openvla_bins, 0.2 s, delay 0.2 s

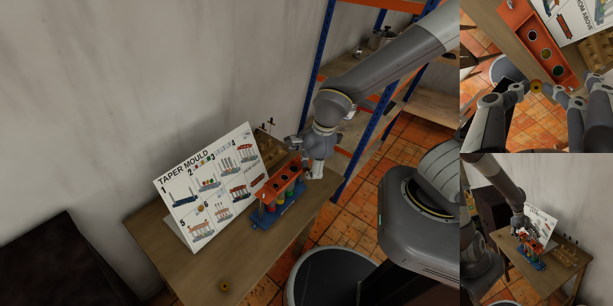R 254 51 797, -1 67 74, -6 -74 67, 22, tips 0 -24 176, 30 96 176, 0 21 178, -30 95 176. Base. Camera 822, -1 -72 -69

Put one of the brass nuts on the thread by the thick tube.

134 112 144 128 99 101 12 128 128 128 128 128 128 128 128 128 128 128 128 128 128 128
